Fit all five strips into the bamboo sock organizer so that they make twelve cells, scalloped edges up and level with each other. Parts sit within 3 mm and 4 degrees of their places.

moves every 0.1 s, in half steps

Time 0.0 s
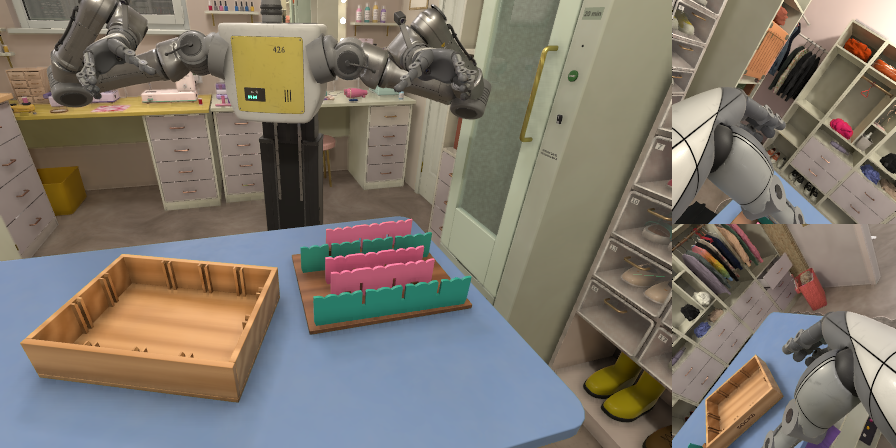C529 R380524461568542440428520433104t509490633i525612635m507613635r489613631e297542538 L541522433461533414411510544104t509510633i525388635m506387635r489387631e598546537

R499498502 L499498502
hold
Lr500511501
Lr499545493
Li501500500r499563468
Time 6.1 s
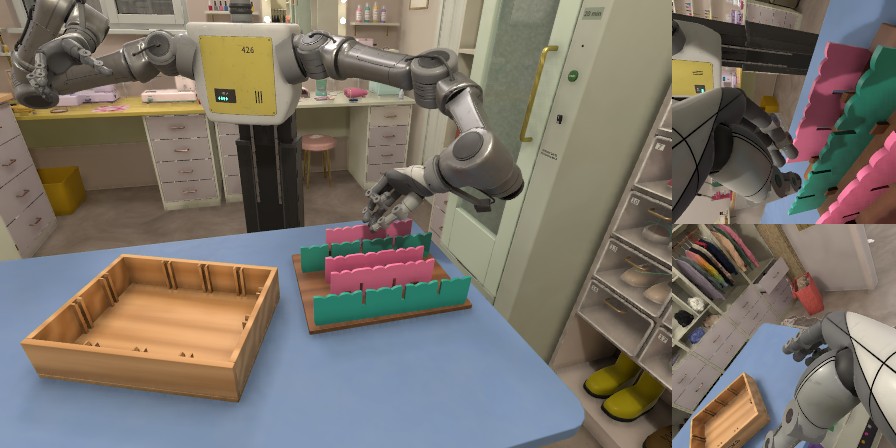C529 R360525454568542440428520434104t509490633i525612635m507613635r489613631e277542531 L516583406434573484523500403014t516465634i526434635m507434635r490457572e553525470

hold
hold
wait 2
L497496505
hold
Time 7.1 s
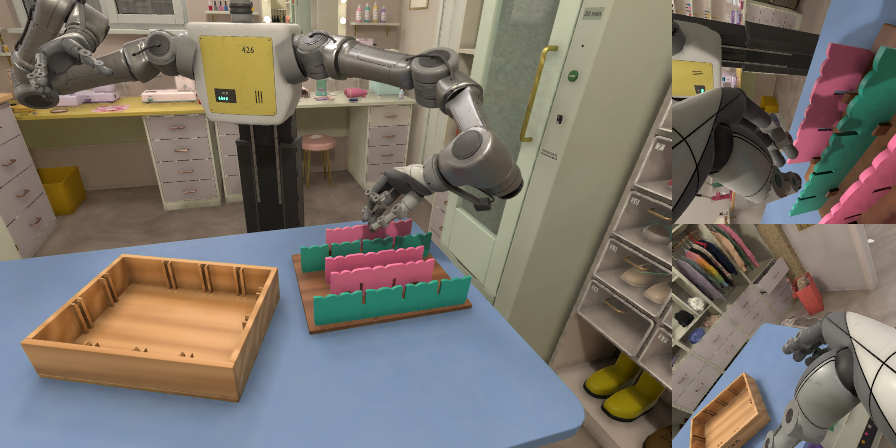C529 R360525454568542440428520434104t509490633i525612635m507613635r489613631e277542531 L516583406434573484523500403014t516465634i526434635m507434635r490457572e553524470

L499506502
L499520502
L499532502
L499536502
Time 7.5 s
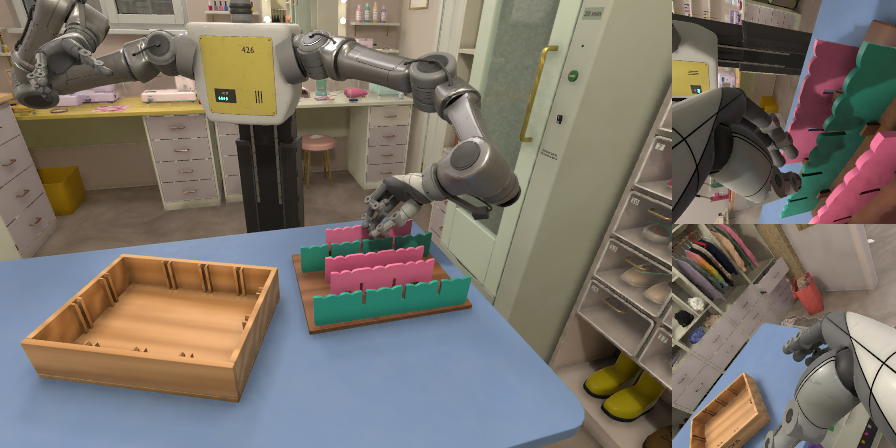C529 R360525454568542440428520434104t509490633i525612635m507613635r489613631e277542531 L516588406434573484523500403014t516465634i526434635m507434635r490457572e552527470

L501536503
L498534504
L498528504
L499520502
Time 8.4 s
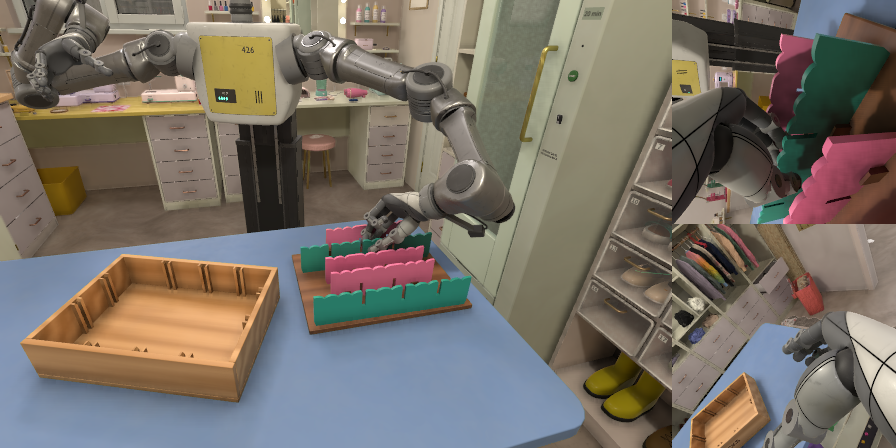C529 R360524454568542440428520434104t509490633i525612635m507613635r489613631e277542531 L516596406434573484523500403014t516465634i526434635m507434635r490457572e550532469

Lt501495500i500504500m500503500
Lt501494500i500505500m500505500
Lt501495500i500505500
Lt501495500i500506500m499505500
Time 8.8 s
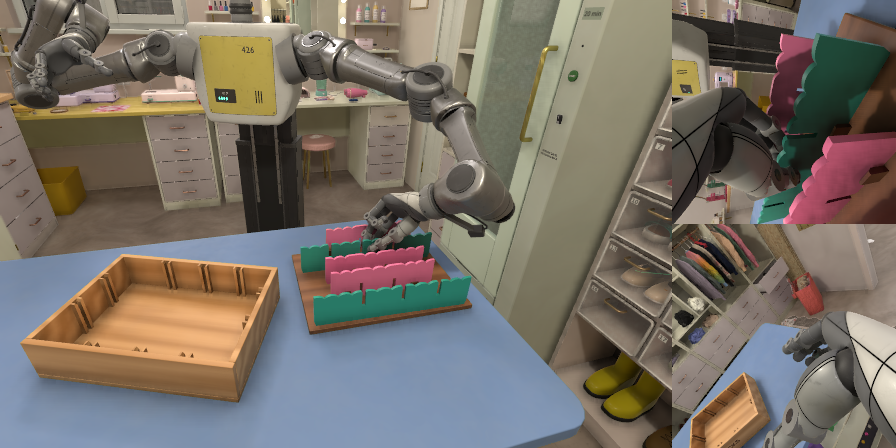C529 R360525454568542440428520434104t509490633i525612635m507613635r489613631e277542531 L516596406434573484523500403004t517459635i526439636m507439635r490457572e550532469

Lt501495500i500506500m499505500
Lt500500499i500501500m500505500
Lt501495498i499503499m500501499r500500499
Lt501490496i498504498m500502498r500500497
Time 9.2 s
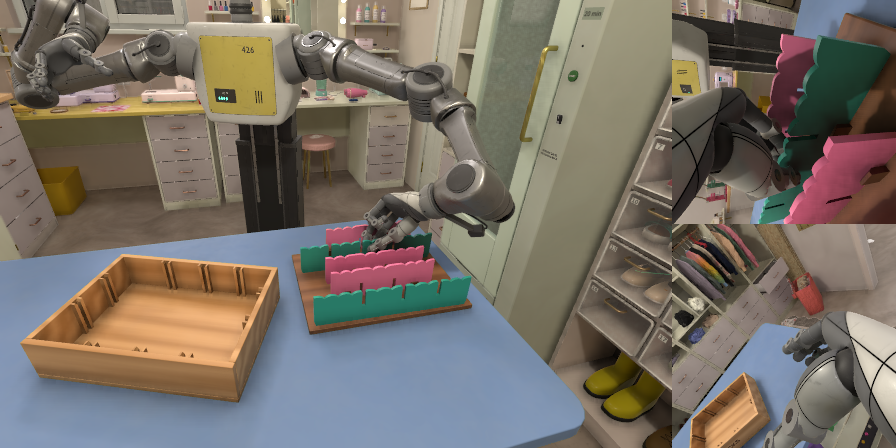C529 R360525454568542440428520434104t509490633i525612635m507613635r489613631e277542531 L516596406434573484523500403002t517460635i526441636m507441636r490457571e550532469

Lt502485495i498506497m499503497
Lt501487496r500500497
L499488502t501488497r500500497
L499474502t501489497m500505498r500500497
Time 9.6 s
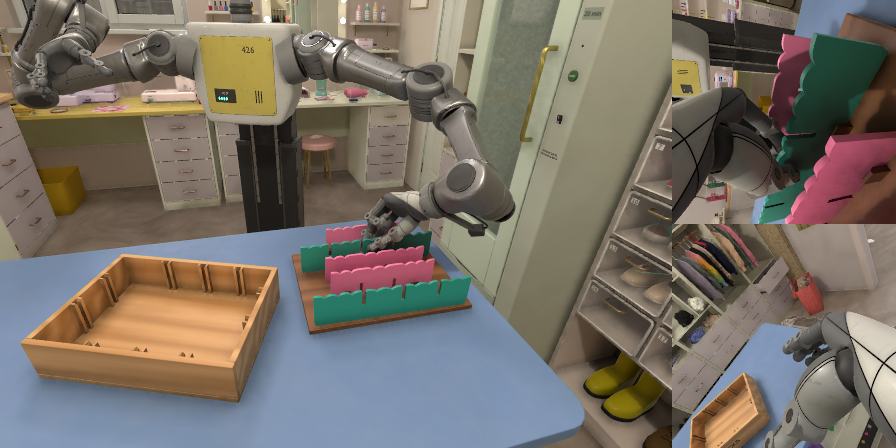C529 R360525454568542440428520434104t509490633i525612635m507613635r489613631e277542531 L516595406434573484523500403001t517458634i526441636m506441635r490457567e550532469

L499456502t501489496r500500497
L500442504t501489496i499507498r500500497
L500428504t500489496r500499497e508458502
L498422504t500489497r500499497
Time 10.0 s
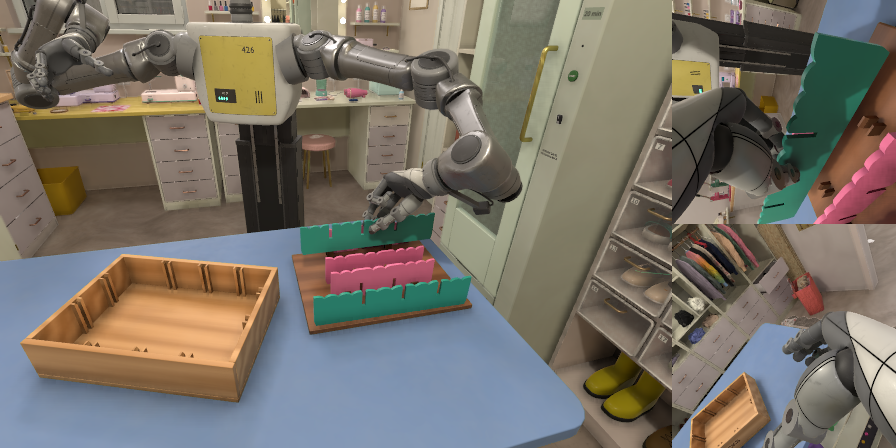C529 R360524454568542440428520434104t509490633i525612635m507613635r489613631e277542531 L516583407434573484523500403001t517457634i526441636m507441635r490456563e553525470

L499434502t500489496
L499454502t500489496r499499498
L499476502t500489496
L499490502t500489496r500498499
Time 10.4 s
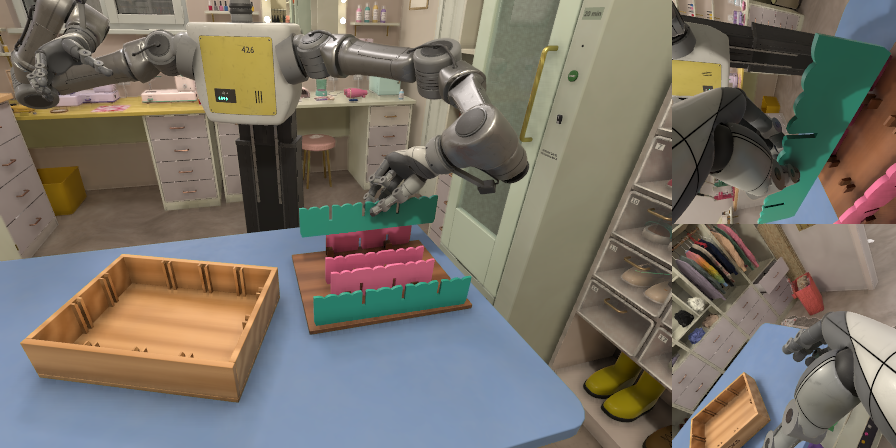C529 R360525454568542440428520434104t509490633i525612635m507613635r489613631e277542531 L516575406434573484523500403001t517458634i526441636m507441635r489455561e554520471

Lt500489496
Lt500489496
Lt500489496
L487496498500498500500t500489496
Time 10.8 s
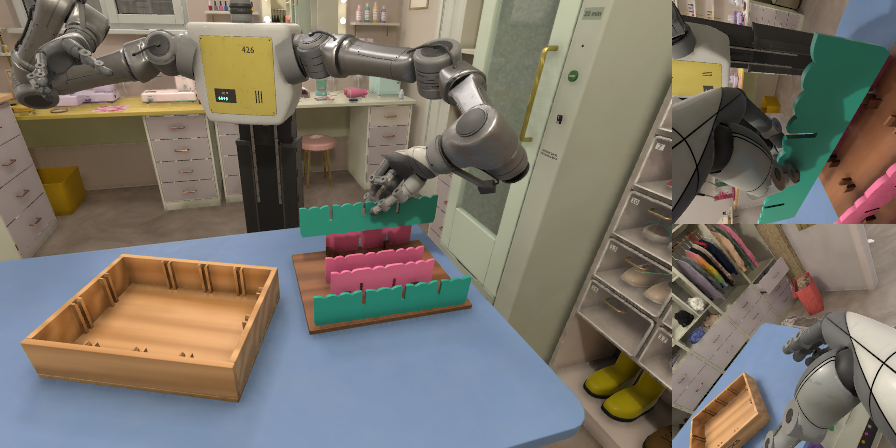C529 R360525454568542440428520434104t509490633i525612635m507613635r489613631e277542531 L516575406434573484523500403001t517458634i526441636m507441635r489453560e554520471

L471492491500494500500t500489496
L452490484500478500500t500489497
L438488482500460500500t500489497
L433488482500446500500t500489497
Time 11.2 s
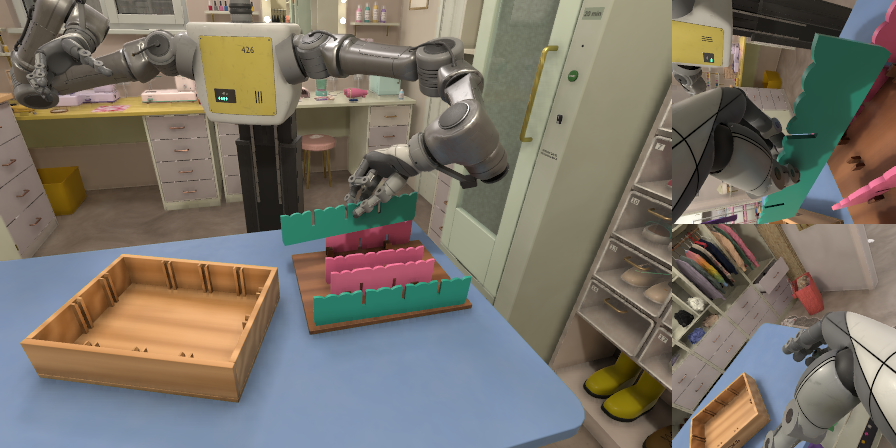C529 R360525453568542440428520434104t509490633i525612635m507613635r489613631e277542531 L506573402439574472542500409001t517458635i526441636m507441635r489453560e555519473

L437488483499440502500t500489496
L441490485499438502500t500489496
L441492485499438502500t500489496
L439492484498440504500t500489496
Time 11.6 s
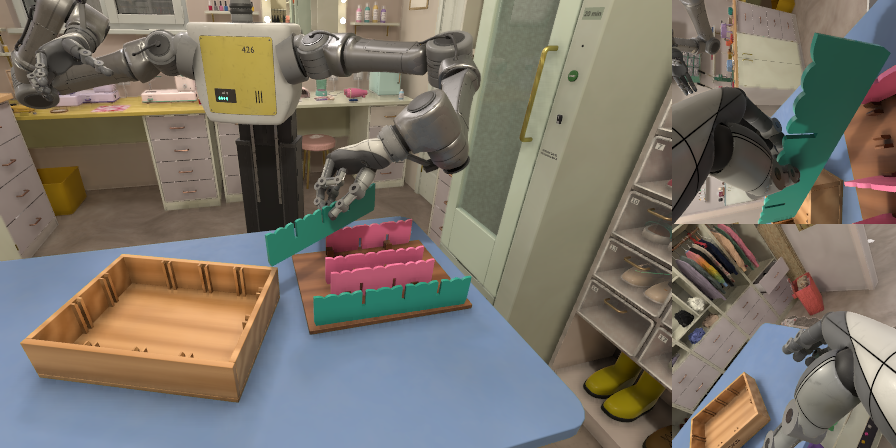C529 R360524454568542440428520434104t509490633i525612635m507613635r489613631e277542531 L493572397456574449576500436001t517458634i526441636m507441635r489453560e562516481

L440492483498440504500t500489496e511480519
L440494483499440502500t500489496e505480509
L438496482499438502500t500489496e495480496
L436496481499440502500t500489496
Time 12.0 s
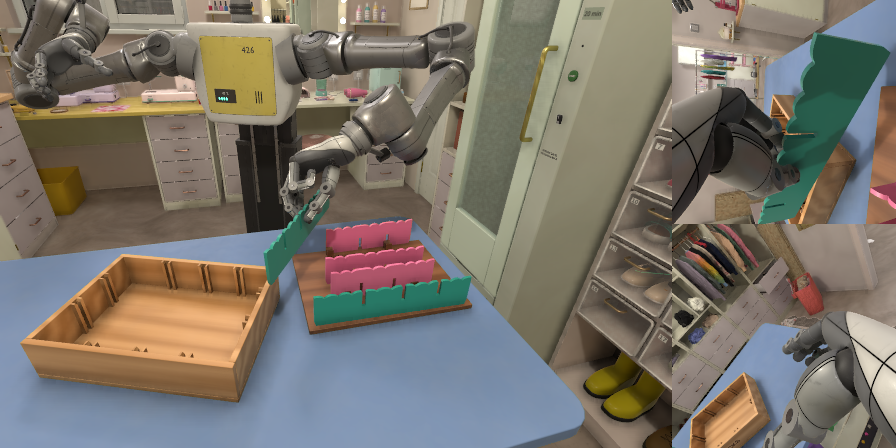C529 R360524454568542440428520434104t509490633i525612635m507613635r489613631e277542531 L482572392482574435597501474001t517458634i526441636m507441635r489453560e563511483

L436496481499440502500t500489496
L438496482497444501500t500489497
L442494486497452501500t500489497
L451492488499458502500t500489497
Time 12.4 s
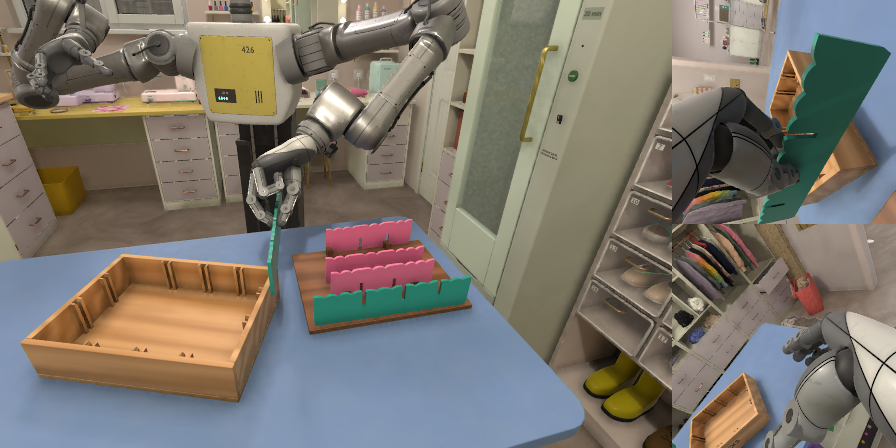C529 R360525453567542440428520434104t509490633i525612635m507613635r489613631e277542531 L470572387506573432599502511001t517458635i526441636m507441635r489453560e552495473

L452494484499454502500t500489496e376388435
L449494478498444499500t500489496e363414433
L446498474499438497500t499489496e360442436
L444502473499438497500t499489496e369476440
